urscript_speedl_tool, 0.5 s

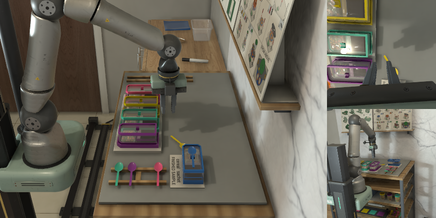R 13 683 1087, -1 100 0, 99 1 13, 22. Base. Camera 799, 0 53 85, 100 0 0

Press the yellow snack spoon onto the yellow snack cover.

speedl(in_tool([-0.070, 0.038, 0.091, -0.01, 0.00, -0.85]), a=5)
rq_move(205)
set_base([0.000, 0.000, 0.000])
